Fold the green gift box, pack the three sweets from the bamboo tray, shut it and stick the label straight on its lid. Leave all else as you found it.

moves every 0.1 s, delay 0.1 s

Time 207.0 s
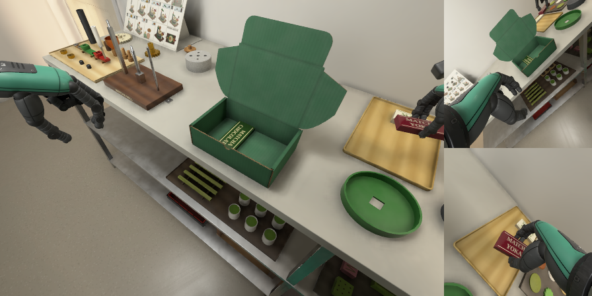C549 R616589338501600501526499597040t515519624i524574625m506575625r490542556l478542551e624567233 L440570319507600505424509436040t515480624i523426625m506426625r490460566l479461559e386575244 E500541

R453496458499468501500
R451496463499467501500
R447497469499467501500
R442498481500467500500
R438499491500468500500
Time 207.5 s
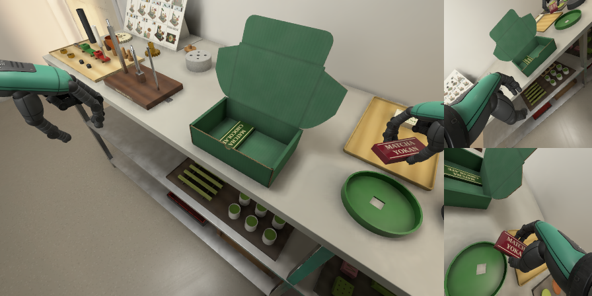C549 R590587320501600500468500595040t515519624i524574625m506575625r490542556l478542551e622573225 L440570319507600505424509436040t515480624i523426625m506426625r490460566l479461559e386575244 E500541

R436499498499468501500
R438500501499469501500e506481535
R445501508500477502500e493500541
R451501516500485502500e481518545
R452501525500491502500e471524551
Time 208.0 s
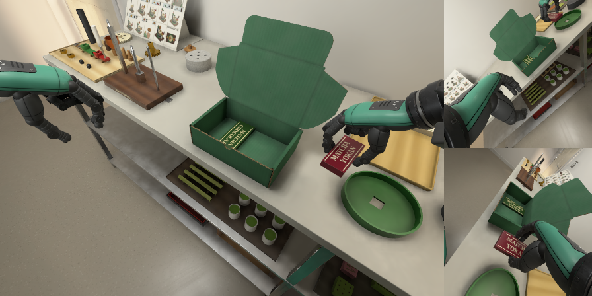C549 R559587320501600500427501568040t515519624i524574625m506575625r490542556l478542551e621570244 L440570319507600505424508436040t515480624i523426625m506426625r490460566l479461559e386575244 E500541

R451502534501495501500e464522554
R450502539501497500500
R450502541
R450502541500499501500
R450502540501499501500
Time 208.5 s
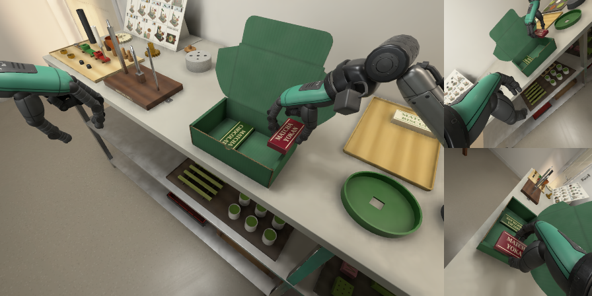C549 R537589337501600499422501562040t515519624i524574625m506575625r490542556l478542551e605577266 L440570319507600505424508436040t515480624i523426625m506426625r490460566l479461559e386575244 E500541

R451502540501498501500
R451502541
R461502532501499500500
R480501516
hold
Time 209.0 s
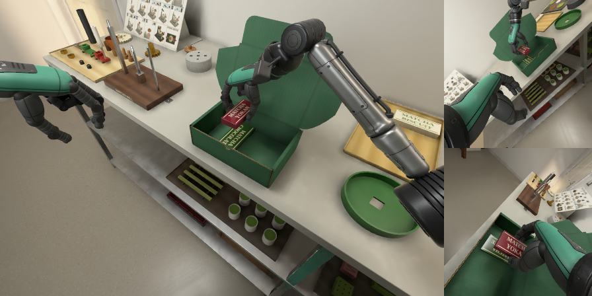C549 R513590357501600499420501560040t515519624i524574625m506575625r490542556l478542551e582574285 L440570319507600505424508436040t515480624i523426625m506426625r490460566l479461559e386575244 E500541

hold
hold
hold
R499500500
hold
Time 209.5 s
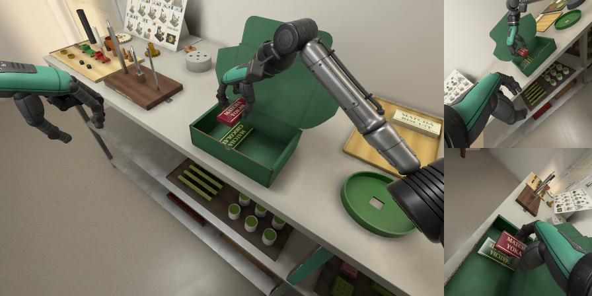C549 R511590358501600500420500560040t515519624i524574625m506575625r490542556l478542551e580574286 L440570319507600505424509436040t515480624i523426625m506426625r490460566l479461559e386575244 E500541

R500502499
R499516499
R498531499
R498540500
R500539500
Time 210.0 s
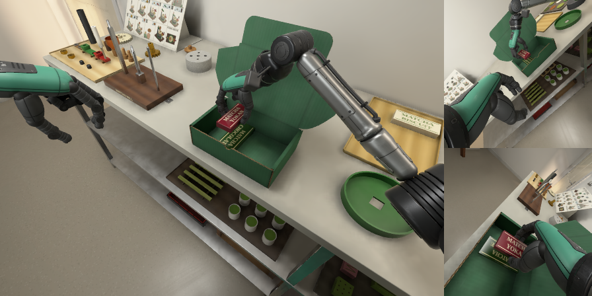C549 R511599358501600500420500560040t515519624i524574625m506575625r490542556l478542551e580578283 L440570319507600505424509436040t515480624i523426625m506426625r490460566l479461559e386575244 E500541

R500528500
R500515499
R500508499
R500508500
Rt499512498r500501499
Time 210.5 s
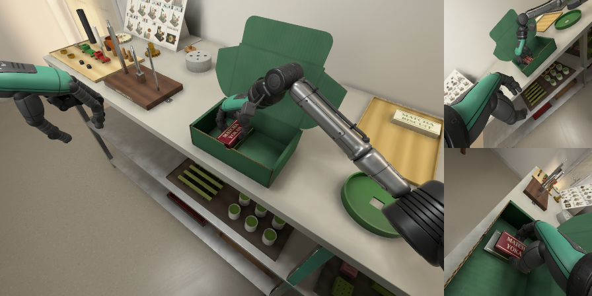C549 R511610358500600500420500560040t515519624i524574625m506575625r490542556l478542551e580581280 L440570319507600505424509436040t515480624i523426625m506426625r490460566l479461559e386575244 E500541

R500501500
hold
hold
Rt501506499i500497499m500497499
Rt501500500i500501500m500499500
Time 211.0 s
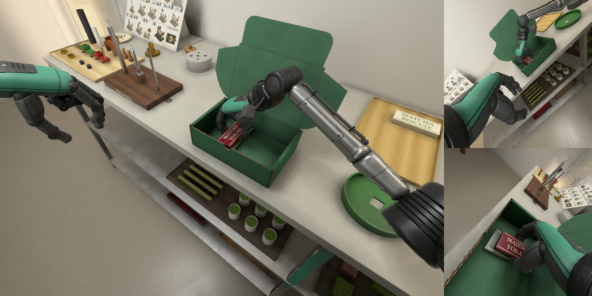C549 R511611358500600500420500560040t514519624i524574625m506575625r490543555l478542551e580582280 L440570319507600505424509436040t515480624i523426625m506426625r490460566l479461559e386575244 E500541

Rt500499500m500501500
Rt500499500i500502500m500502500
Rt500499500i500502500m500503500
Rt500498500i500503500m500503500
Rt500495500i500505500m500505500r500498504l500499503
Rr500499503
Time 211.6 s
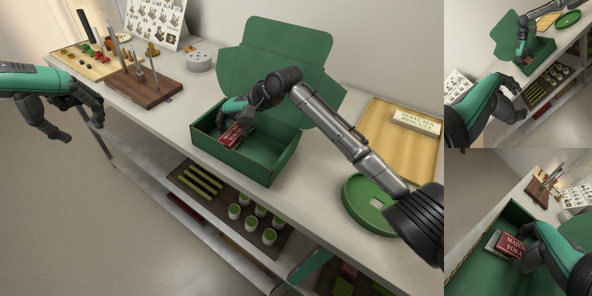C549 R511611358500600500420500560046t514516624i524577625m506578626r490543555l478542551e580582280 L440570319507600505424509436040t515480624i523426625m506426625r490460566l479461559e386575244 E500541

Rt501497500m500502500r500498507l501498506
Rr500500504l500499503
Rr500499503l500500503
Rr500500502l500500502
R500497500
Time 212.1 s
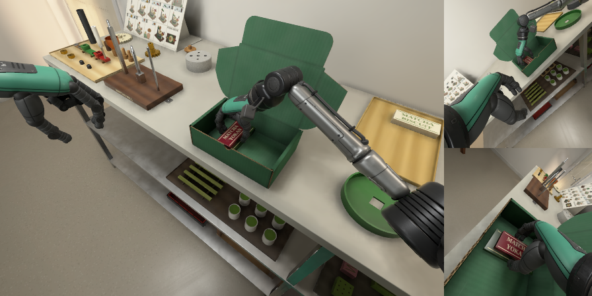C549 R511611358500600500420500560054t515512624i524581625m507581626r490540563l478540557e580582280 L440570319507600505424509436040t515480624i523426625m506426625r490460566l479461559e386575244 E500541

R500491500r500500502
R500476500r500500502l501500501
R500457499
R507448494
R518451485r500500501l500499501
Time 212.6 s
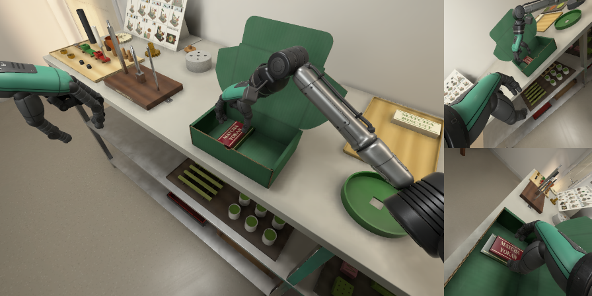C549 R512595357500600500420500560054t515512624i524581625m507581626r490541565l479540559e581577283 L440570319507600505424509436040t515480624i523426625m506426625r490460566l479461559e386575244 E500541

R531466475500501500500
R541484467500502500500
R546497463499502500500
R548502461
R548502461499501500500
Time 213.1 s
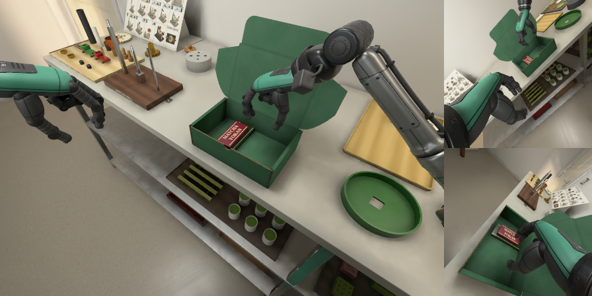C549 R532587340500600501422500562054t515512624i524581625m507581626r490540566l479539560e600577271 L440570319507600505424509436040t515480624i523426625m506426625r490460566l479461559e386575244 E500541

R547502461499502500500
R548501461499502500500
R549502462499502500500
R552502468499506500500
R554501478499514500500e524482446
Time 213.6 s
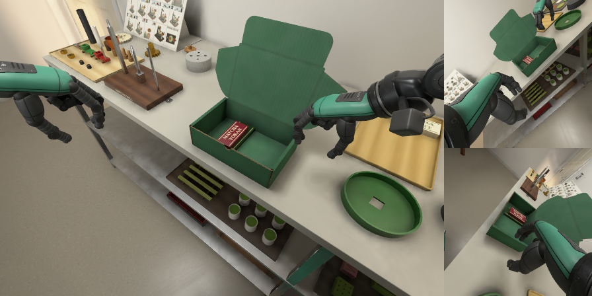C549 R554587323500600501424499565054t515512624i524581625m507581626r490540566l479539560e618573249 L440570319507600505424509436040t515480624i523426625m506426625r490460566l479461559e386575244 E500541

R556500488499522499500e507502455
R559501496499527499500e496515464
R562501502499530500500
R562502506499531500500
R559503513499530499500
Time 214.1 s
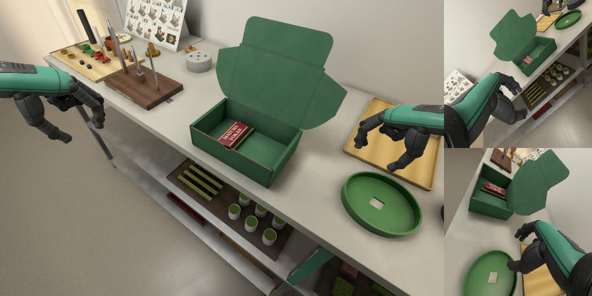C549 R588587319499600501464499593054t515512624i524581625m507581626r490540566l479539560e621575225 L440570319507600505424509436040t515480624i523426625m506426625r490460566l479461559e386575244 E500541

R554504524499526499500
R550505534499523499500
R548506539500522499500
R546507542500522499500
R545507542501521499500
